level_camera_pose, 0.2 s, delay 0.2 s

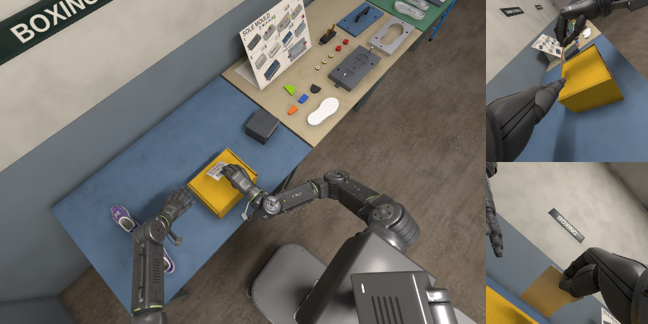R -63 873 331, -63 50 59, -36 -86 35, 0, tips 12 36 104, 16 44 105, 3 45 104, -11 42 101, -24 41 92. L -215 930 199, 2 100 5, -32 6 -94, 26, tips 47 -87 63, 22 -122 80, 4 -129 85, -15 -122 82, -34 -103 72. Base. Camera 1084, 1 92 39, 100 -1 0
R484718333437550559464414535000t500500500i500500500m500500500r500500500l500500500 L446733300502600505468506406026t500500500i500500500m500500500r500500500l500500500 B500500500

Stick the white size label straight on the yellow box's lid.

R485727332436550559463414534000t501511495i500490496m500496498r501500500 L446733300502600505468505406025i499500500r500499499l500501501
